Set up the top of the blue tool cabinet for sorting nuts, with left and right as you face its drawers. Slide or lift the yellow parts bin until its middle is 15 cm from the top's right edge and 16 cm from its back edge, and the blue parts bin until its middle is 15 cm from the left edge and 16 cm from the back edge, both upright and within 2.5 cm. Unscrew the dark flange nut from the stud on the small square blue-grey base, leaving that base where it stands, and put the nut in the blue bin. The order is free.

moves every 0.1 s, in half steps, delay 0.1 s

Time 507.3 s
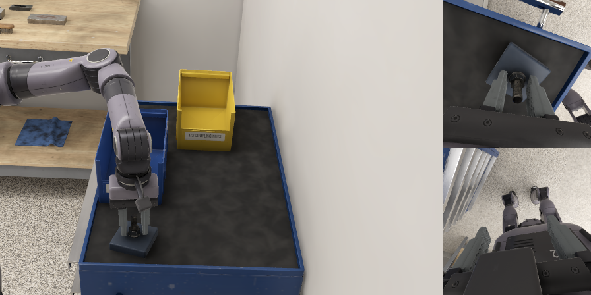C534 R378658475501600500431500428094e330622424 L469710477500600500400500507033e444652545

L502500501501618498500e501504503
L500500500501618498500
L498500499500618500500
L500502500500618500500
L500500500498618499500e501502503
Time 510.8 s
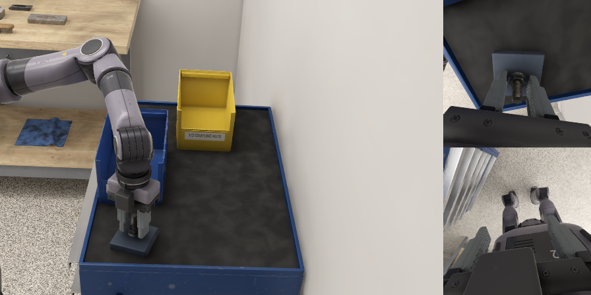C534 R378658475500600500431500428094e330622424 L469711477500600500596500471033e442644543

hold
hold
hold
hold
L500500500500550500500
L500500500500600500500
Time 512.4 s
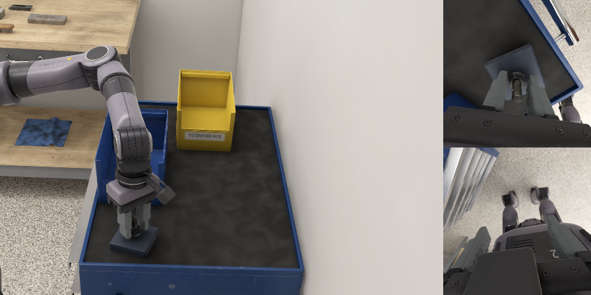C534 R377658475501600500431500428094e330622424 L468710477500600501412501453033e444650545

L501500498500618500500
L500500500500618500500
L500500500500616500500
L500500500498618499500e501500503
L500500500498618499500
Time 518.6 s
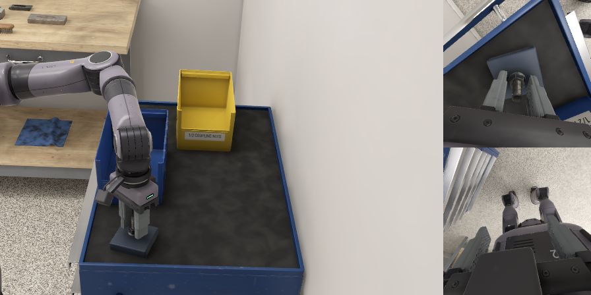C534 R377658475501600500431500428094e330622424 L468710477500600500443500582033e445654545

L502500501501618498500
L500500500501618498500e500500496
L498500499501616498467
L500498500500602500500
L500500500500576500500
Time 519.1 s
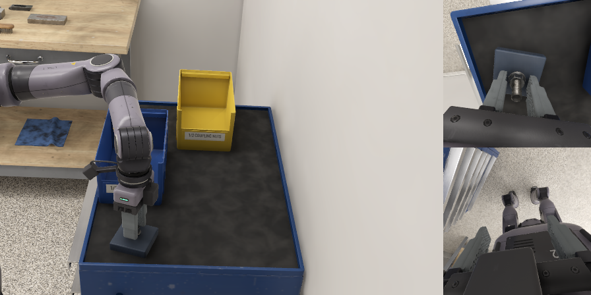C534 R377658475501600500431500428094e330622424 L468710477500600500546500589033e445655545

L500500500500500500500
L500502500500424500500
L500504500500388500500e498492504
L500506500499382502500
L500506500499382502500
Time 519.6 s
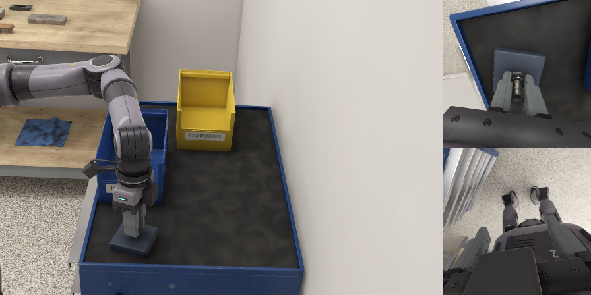C534 R377658475501600500431500428094e330622424 L469710477500600500510500600020e445655546

L500508500499380502500
L500508500499382502500e498492499
L500508500501382503500e496490498
L500508500501380503500e498494499
L500508500499380502500e500496500
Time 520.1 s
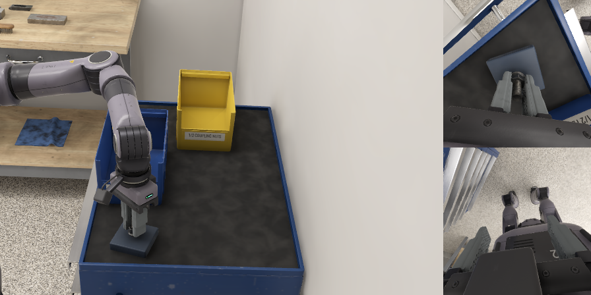C534 R377658475501600500431500428094e330622424 L469710477500600500415500552020e444652545

L500508500499380502500e498492499
L500508500499382502500
L501508498501382503500
L501508498501380503500
L501508498499380502500
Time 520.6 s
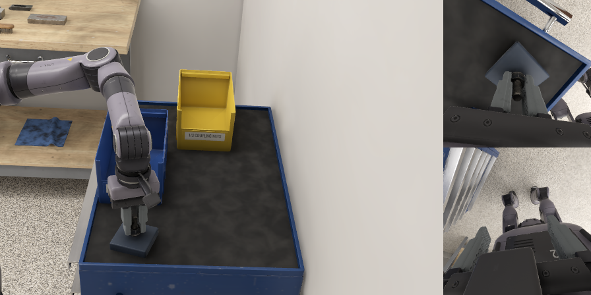C534 R377658475501600500431500428094e330622424 L468710477500600500416500446020e444650545

L501508498499382502500
L500508500501382503500e497490496
L500508500501380503500e496486495
L500510500501380503500
L500508500501382503500
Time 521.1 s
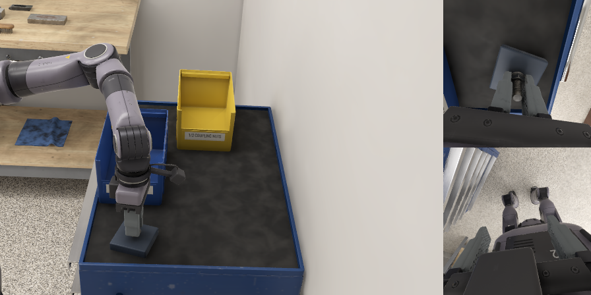C534 R377658475501600500431500428094e330622424 L468710477500600500512500401020e443647544

L500506500501382503500
L500504500499384502513
L500504500499396502500
L500504500501416503500e496488495
L500504500501450503500
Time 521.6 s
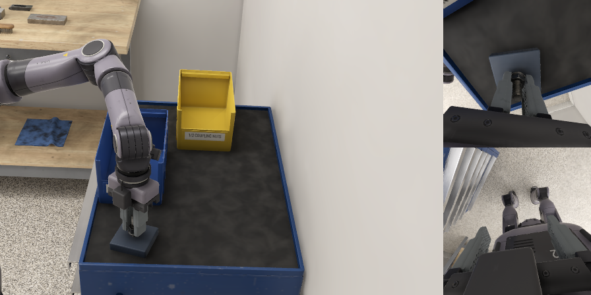C534 R377658475501600500431500428094e330622424 L469709477500600500591500460020e442645544

hold
L500502500500498500500
hold
hold
hold
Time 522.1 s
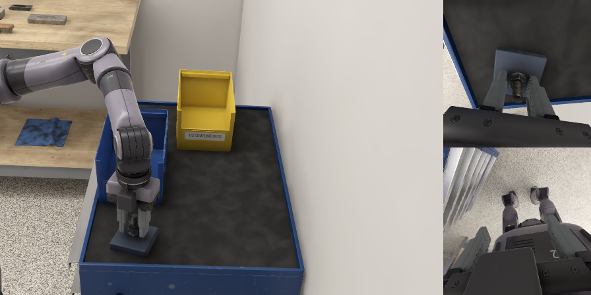C534 R377658475501600500431500428094e330622424 L468710477500600500596500473033e442644543

L500500500500550500500
L500498500500598500500
L502498501498616499500
L502500501498618499500
L500500500501618498500
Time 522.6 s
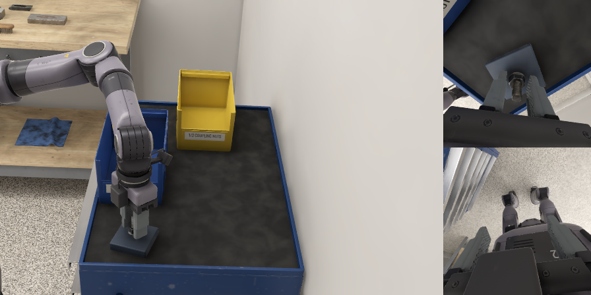C534 R378658475501600500431500428094e330622424 L469710477500600500547500412033e443647544

L500500500501618498500e500504500
L500500500500620500500
L500498500498620499500
L500500500498618499500
L500500500501616498500
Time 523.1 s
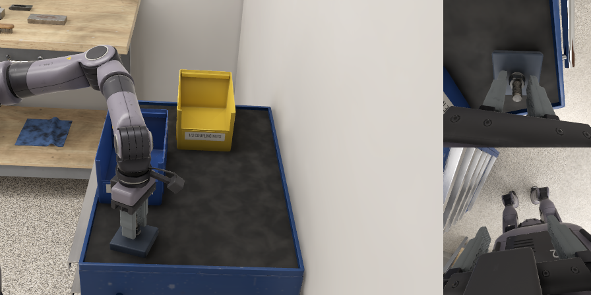C534 R378658475501600500431500428094e330622424 L469710477500600500441500419033e443650545

L500498500501618498500
L500498500500620500500e501504503
L500500500500618500500
L500500500498618499500
L500500500500618500500
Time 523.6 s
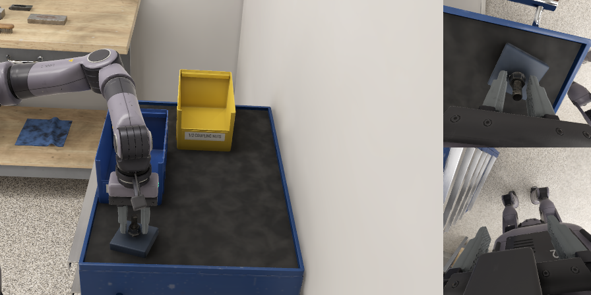C534 R377658475501600500431500428094e330622424 L469709477500600500402500518033e444652545

L500500500501618498500e501504498
L500500500501618498500
L500500500500618500500
L500502500500618500500
L500500500498620499500e501502503
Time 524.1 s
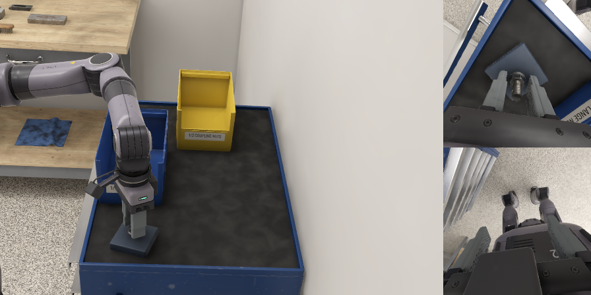C534 R378658475501600500431500428094e330622424 L469709477500600500473500596033e445655545

L500500500500618500500
L500500500501614498467
L500500500501604498500
L500500500500576500500
L500500500500500500500
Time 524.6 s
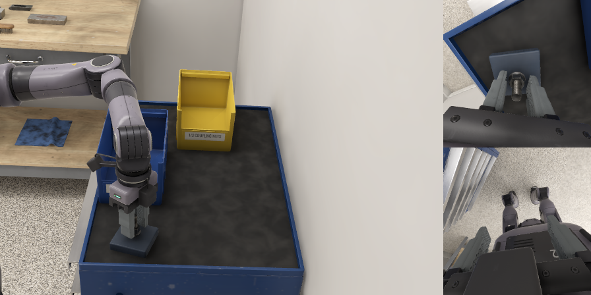C534 R378658475501600500431500428094e330623424 L469709477500600500564500577032e445656546

L500500500500424500500e498492504
L500504500499388502500
L500506500499382502500
L500506500499382502500
L500506500501382503500e497492501
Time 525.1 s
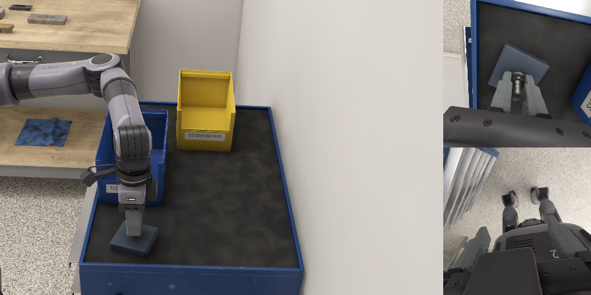C534 R377658475501600500431500428094e330622424 L469709477501600500476500597020e445655546

L500506500501382503500
L500506500501382503500
L500508500499382502500
L500508500500380500500e498492499
L500508500501382503500e497490496
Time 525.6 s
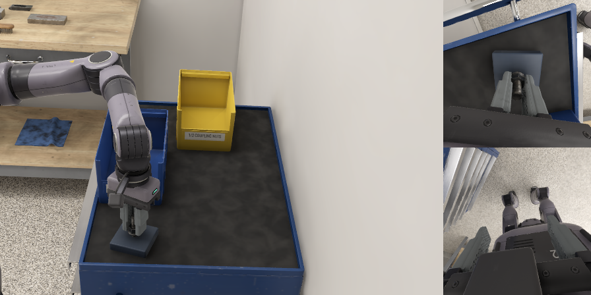C534 R377658475501600500431500428094e330622424 L469709477501600500402501521020e444652545

L500508500501380503500e496490498
L500508500501380503500
L500508500501380503500
L500508500501382503500
L500508500501382503500
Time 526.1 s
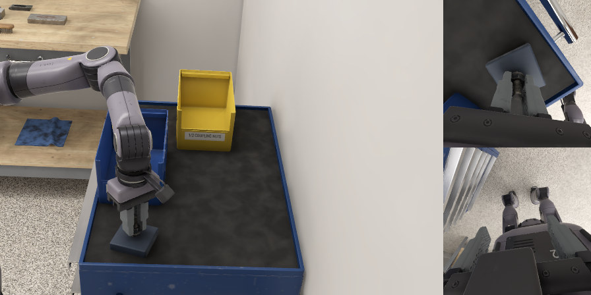C534 R377658475501600500431500428094e330622424 L469709477500600500438500421020e443650545

L500508500501380503500
L500508500501382503500e496488498
L500508500501382503500
L500508500501382503500
L500506500499380502500
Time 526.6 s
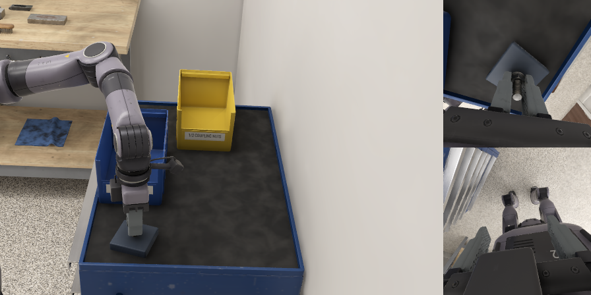C534 R377658475501600500431500428094e330622424 L469709477500600500544500410020e443647544

L500504500499384502513
L500504500501396503500
L500504500501416503500e495488493
L500504500499450502500
hold
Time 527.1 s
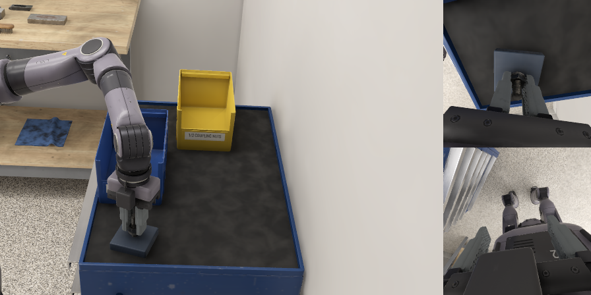C534 R377658475501600500431500428094e330622424 L469709477500600500596500473033e442644544

L500500500500498500500
hold
hold
hold
L500500500500550500500
L500500500500600500500
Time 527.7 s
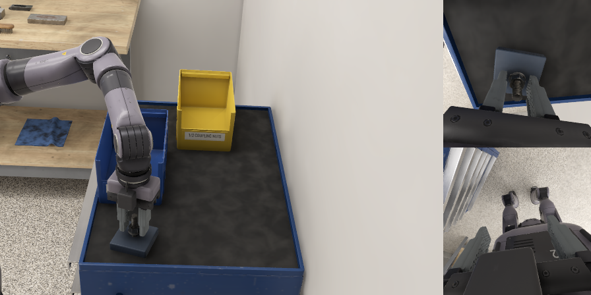C534 R378658475501600500431500428094e330622424 L469709477500600500595500469033e442645544

L502500501501616498500
L500500500499616497500
L500500500498618499500
L500500500500618500500e502506501
L500500500501618498500
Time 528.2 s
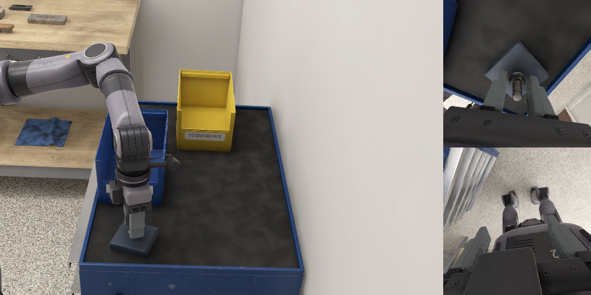C534 R377658475501600500431500428094e330622424 L469709477500600500515500401033e443648544

L500498500499618497500
L500500500498618499500
L500500500500618500500
L500500500501618498500e500502500
L500500500499620497500
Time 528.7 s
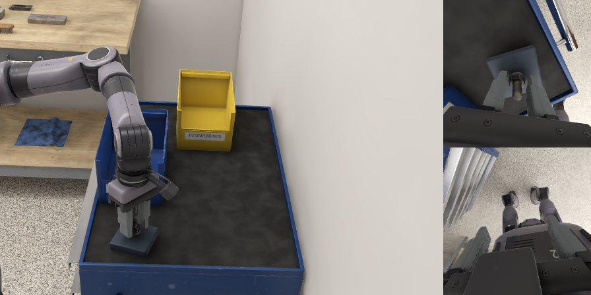C534 R378658475501600500431500428094e330622424 L469709477500600500418500443033e444651545

L500500500500620500500
L500500500500618500500
L500500500500618500500
L500500500499618497500
L500500500499618497500e502504501
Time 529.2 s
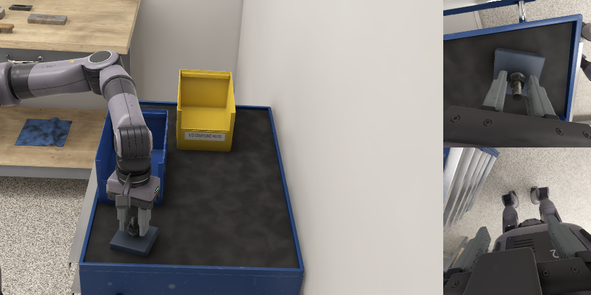C534 R378658475501600500431500428094e330622424 L469709477500600500413500549033e444654545

L500500500500618500500
L500500500500618500500
L500500500501620498500
L500500500501618498500e500502500
L500500500500616500467
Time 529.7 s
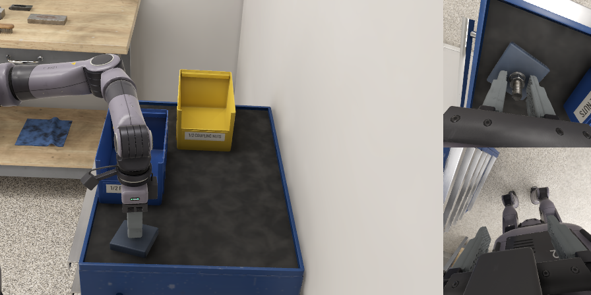C534 R378658475501600500431500428094e330622424 L468709477500600500507500600033e445655545

L500500500500602500500
L500500500500576500500
L500500500500500500500
L500500500500424500500e498490499
L500504500500388500500
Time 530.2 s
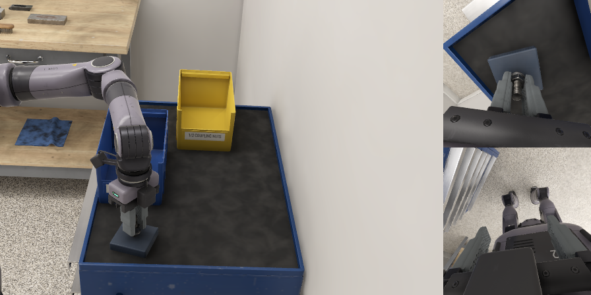C534 R378658475501600500431500428094e330622424 L468709477500600500551500586020e445655545

L500506500500382500500
L500506500499380502500
L500506500499380502500
L500506500499382502500e498492499
L500506500499380502500
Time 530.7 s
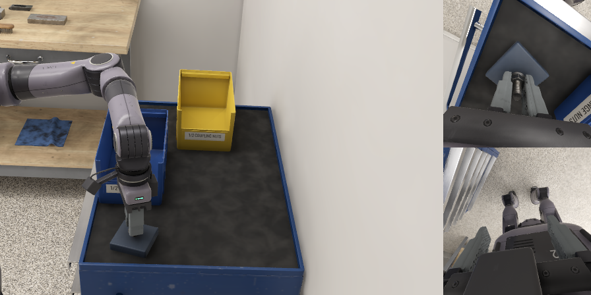C534 R377658475501600500431500428094e330622424 L469709477500600500446500584020e444653545

L500508500499382502500
L500508500499382502500
L500508500501382503500
L500508500501380503500e497488496
L500508500499380502500
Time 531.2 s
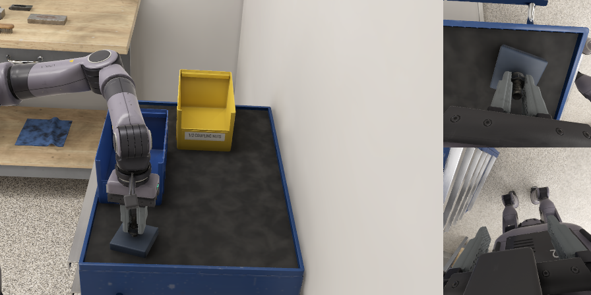C534 R377658475501600500431500428094e330622424 L469709477500600500401500488020e444651545

L500508500499382502500
L500508500501382503500
L500508500501380503500
L500508500501382503500
L500508500501382503500e496488495
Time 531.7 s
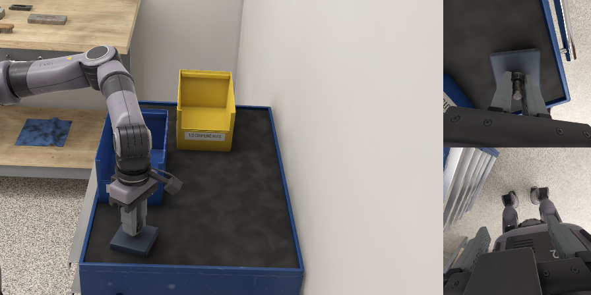C534 R377658475501600500431500428094e330622424 L469709477501600500468500405020e443649545

L500508500499382502500
L500508500499382502500
L500506500501382503500
L500504500501384503513
L500504500499398502500
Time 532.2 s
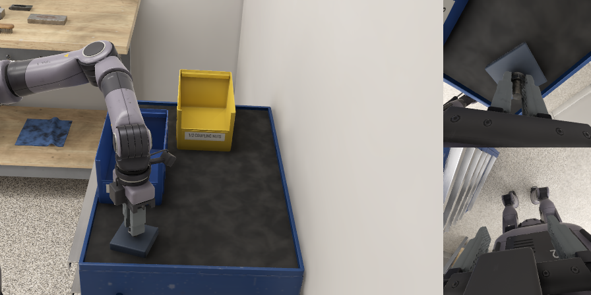C534 R377658475501600500431500428094e330622424 L469709477501600500571500430020e442646544

L500504500499416502500
L500504500499450502500e497490496
hold
L498498499500498500500
hold
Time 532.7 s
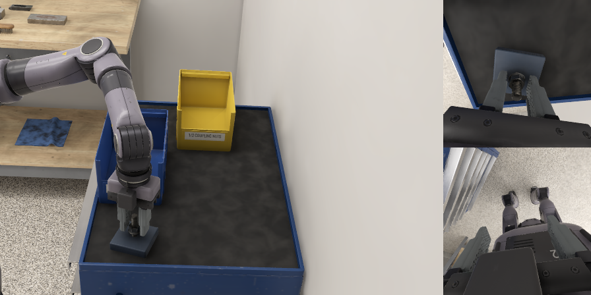C534 R377658475501600500431500428094e330622424 L469709477500600500596500473033e442644544

hold
hold
L500500500500550500500
L500500500500600500500
L501500503500616500500
L500500500501618498500
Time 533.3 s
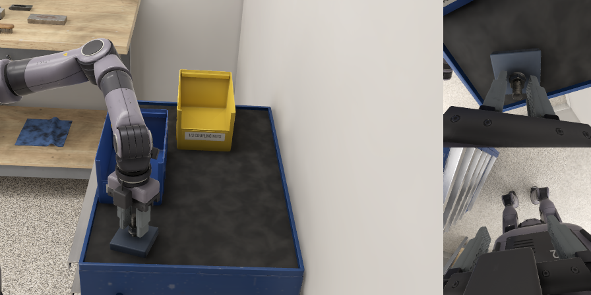C534 R378658475501600500431500428094e330622424 L468709477500600500573500432033e442647544

L500500500501618498500
L500498500498618499500
L500500500500618500500e501504503
L500500500501618498500
L501498498498618499500
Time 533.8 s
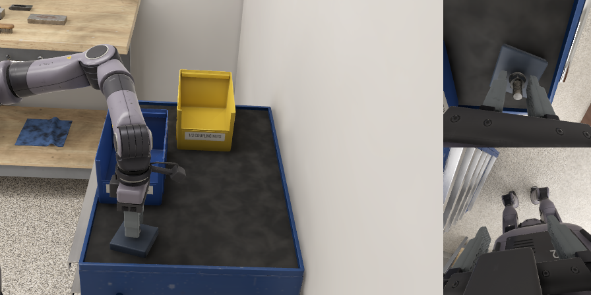C534 R378658475501600500431500428094e330622424 L468709477500600501471501404033e443649545

L502500501500618500500
L499500502500618500500
L500500500498620499500
L500500500498620499500e501504503
L500500500501618498500
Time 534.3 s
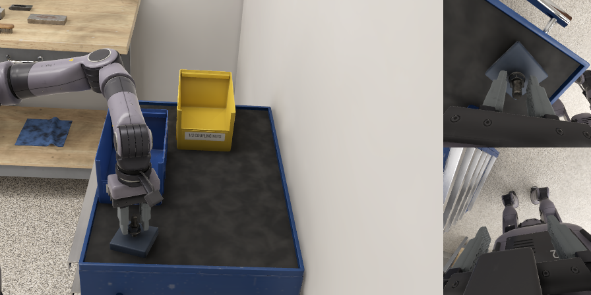C534 R377658475501600500431500428094e330622424 L469709477500600500401500485033e444652545

L498498499501618498500
L500500500500618500500
L502500501500618500500
L502500501498618499500e501502503
L500500500498618499500
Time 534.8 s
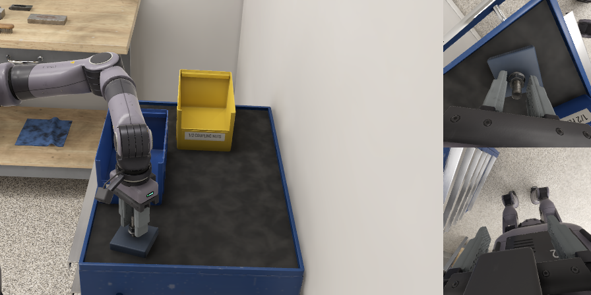C534 R378658475501600500431500428094e330622424 L469709477500600500443500582033e444654546

L498500499501620498500
L500500500501620498500
L500500500500616500467
L500500500500602500500
L500500500500576500500e499498502
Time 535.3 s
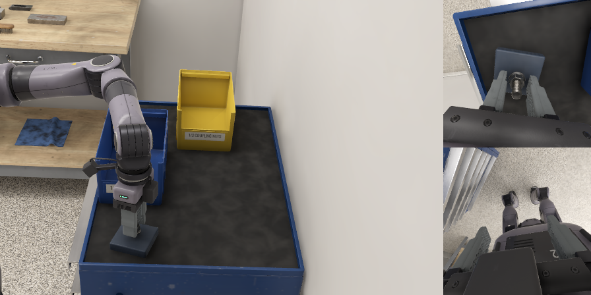C534 R378658475501600500431500428094e330622424 L468709477500600500547500588033e445656545

L500502500500498500500
L500502500500422500500
L500504500500390500500
L500506500500382500500
L500508500499382502500e499492497
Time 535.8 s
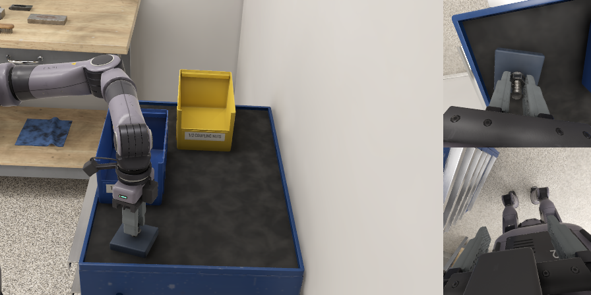C534 R377658475501600500431500428094e330622424 L468708477500600500510500599023e445655546

L500508500499380502500
L500508500499380502500
L500508500501382503500
L500508500501382503500
L500508500499380502500e498490499
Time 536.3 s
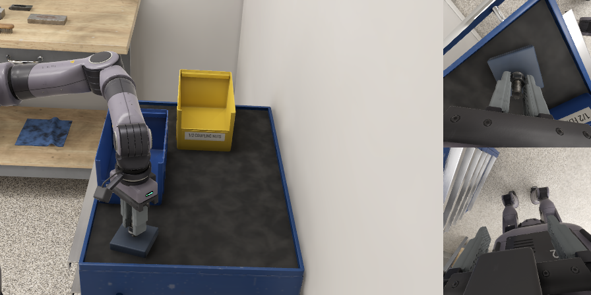C534 R377658475501600500431500428094e330622424 L469708477500600500415500552023e444653545

L500508500499380502500
L500508500501382503500
L500508500501382503500
L500508500502382501500
L500508500502382501500
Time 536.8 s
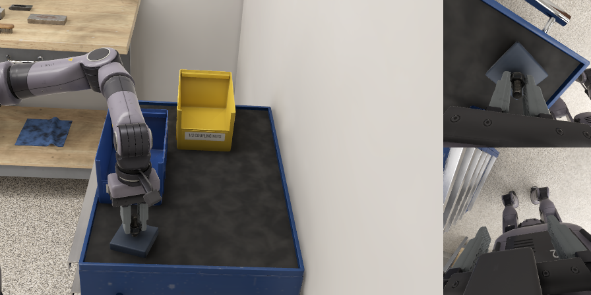C534 R377658475501600500431500428094e330623424 L469708477500600500416500446023e444651545

L500510500501380503500e496488498
L500510500501382503500
L500510500501382503500
L500510500499382502500
L500510500499382502500
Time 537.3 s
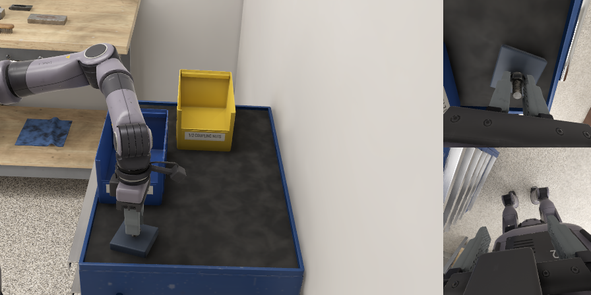C534 R377658475501600500431500428094e330622424 L469708477500600500512500401023e443648545

L498506499501382503500
L498504499501382503510e494484494
L498504499501396503500
L498504499502414501500
L498504499500452500500
